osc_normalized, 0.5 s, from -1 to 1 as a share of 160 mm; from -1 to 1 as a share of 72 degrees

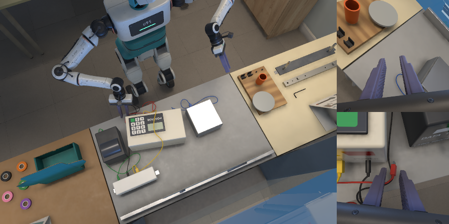R 433 -332 68, 33 -17 -93, -46 -89 -1, 28. L 512 332 214, 68 14 -72, 62 -63 46, 30. Base. Camera 993 -302 1458, -31 15 -94, 47 88 -1

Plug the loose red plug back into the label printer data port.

[0.019, -0.016, -0.073, 0.000, 0.000, 0.000, 0.57, 0.000, 0.000, 0.000, 0.000, 0.000, 0.000, 0.53, 0.000, 0.000, 0.000]
